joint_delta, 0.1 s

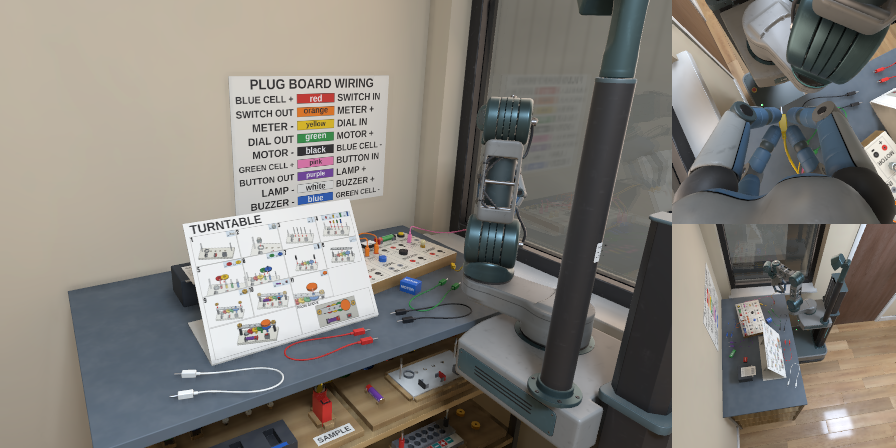R joints -13 65 -4 108 -33 112 -34, 311 -92 241, -48 28 -83, 86 36 -37, 16, tips 0 -18 157, 18 0 158, 0 18 157, -18 0 157. Torso joints 561. Base. Camera -468 866 610, 81 -49 -33, -51 -86 2

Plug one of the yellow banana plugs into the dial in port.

R465545380479573508419485t500500500i500500500m500483491r516500492 B500500500
